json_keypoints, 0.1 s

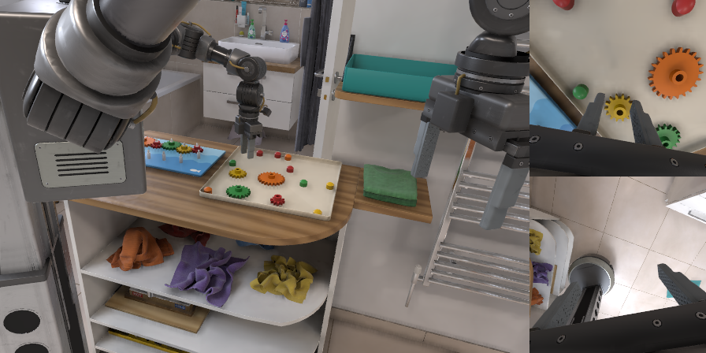R 477 -436 414, 0 0 -100, 0 -100 0, 110. L 468 455 77, 0 0 -100, 25 -97 0, 38. Base. Camera 140 -755 619, 28 85 -45, 96 -28 6
{"right": {"points": [476.5, -436.0, 533.8, 476.6, -371.1, 413.8, 476.6, -501.1, 413.8]}, "left": {"points": [467.9, 455.3, 197.2, 475.0, 427.4, 77.2, 460.9, 483.3, 77.2]}, "base": [0.0, 0.0, 0.000]}

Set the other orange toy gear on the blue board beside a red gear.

{"right": {"points": [476.1, -436.1, 533.9, 476.2, -371.1, 414.0, 476.2, -501.1, 413.9]}, "left": {"points": [503.6, 413.4, 190.0, 511.0, 385.5, 70.0, 496.8, 441.5, 70.0]}}
